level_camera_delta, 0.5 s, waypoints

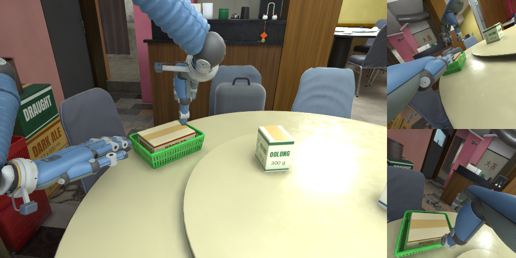R -41 311 809, -12 96 27, -12 -28 95, 109, tips 27 9 198, 37 144 200, 7 143 200, -22 144 194. L -283 498 593, 29 89 34, -38 44 -82, 46, tips 92 -165 119, 47 -229 154, 8 -245 162, -31 -231 155. Camera 515, 0 44 90, 100 0 0

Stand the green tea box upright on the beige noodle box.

R604498462515568502502t500498500i500499500m500501500r500500500 L500500500500500500499t499500500i500500501m500500500r500500500
